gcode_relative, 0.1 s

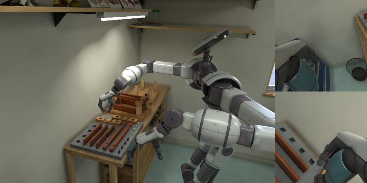R 744 -150 185, -1 -7 -100, 100 -6 0, 22, tips 21 36 153, 30 79 155, 6 79 155. L 479 496 265, 0 0 -100, -100 0 0, 119, tips 22 14 152, 30 -130 154, 6 -130 154. Base. Camera 546 1305 920, -3 -93 -37, -100 2 2

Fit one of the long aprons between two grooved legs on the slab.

T1 G91 G1 X10.6 Y13.6 Z-9.1 A0.4 B0.0 C-2.0 S22.4
